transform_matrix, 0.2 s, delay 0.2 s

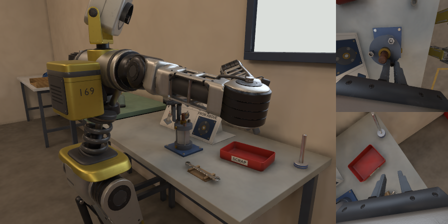R 362 -375 199, 37 -18 -91, -44 -90 0, 32. L 385 13 145, 0 0 -100, -94 35 0, 12. Base. Camera -364 -765 473, 64 72 -26, 74 -67 -2
right matrix: 0.821 -0.439 0.366 0.362 -0.400 -0.899 -0.179 -0.375 0.407 0.001 -0.913 0.199; gripper: 0.032
left matrix: -0.346 -0.938 0.001 0.385 -0.938 0.346 0.004 0.013 -0.004 0.001 -1.000 0.145; gripper: 0.012
base: 0.000 0.000 0.000

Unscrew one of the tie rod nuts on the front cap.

right matrix: 0.822 -0.438 0.365 0.362 -0.399 -0.899 -0.179 -0.375 0.407 0.001 -0.913 0.199
left matrix: 0.580 -0.815 -0.003 0.385 -0.815 -0.580 0.003 0.013 -0.004 0.001 -1.000 0.145; gripper: 0.000
